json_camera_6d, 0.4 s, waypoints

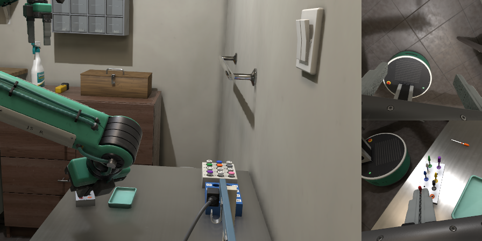R -204 147 870, -46 52 72, 80 -11 60, 1. L -479 -270 1403, -5 97 23, 68 20 -71, 110. Camera 392, 4 -97 -23
{"right": {"position": [-0.204, 0.147, 0.870], "rotation": [-0.389, -0.846, 0.364, 0.796, -0.110, 0.595], "gripper": 0.001}, "left": {"position": [-0.479, -0.270, 1.403], "rotation": [0.735, -0.125, 0.666, 0.676, 0.202, -0.708], "gripper": 0.110}}

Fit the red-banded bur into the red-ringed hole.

{"right": {"position": [-0.204, 0.152, 0.871], "rotation": [-0.390, -0.843, 0.371, 0.796, -0.106, 0.596], "gripper": 0.016}, "left": {"position": [-0.478, -0.269, 1.402], "rotation": [0.735, -0.126, 0.666, 0.676, 0.201, -0.709], "gripper": 0.110}}
